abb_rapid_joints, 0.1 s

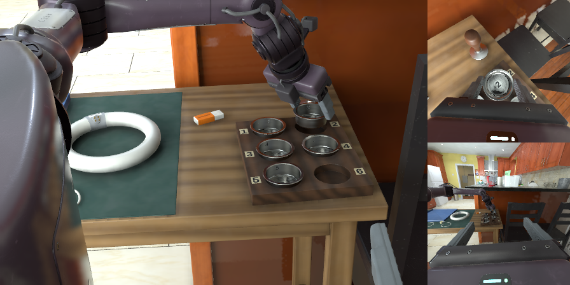R joints 17 32 14 136 -72 13 -115, 406 -65 322, 29 95 -7, 95 -28 12, 110. L joints 71 81 -74 78 -57 -19 -63, 550 619 65, 44 32 -84, 58 -81 0, 68. Torso joints 625. Camera 179 -343 596, 15 85 -51, 98 -21 -5
T_ROB_R: MoveAbsJ [16.6,32.4,13.5,136.0,-71.5,13.5,-114.5], vmax, fine, tool0;
T_ROB_R: g_MoveTo 110.0;
T_ROB_L: MoveAbsJ [70.9,80.6,-74.4,77.9,-57.1,-19.0,-63.1], vmax, fine, tool0;
T_ROB_L: g_MoveTo 68.4;
Set_torso [624.5];

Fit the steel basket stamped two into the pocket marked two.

T_ROB_L: MoveAbsJ [69.8,80.4,-74.9,77.6,-55.4,-18.9,-63.2], vmax, fine, tool0;
T_ROB_L: g_MoveTo 58.5;
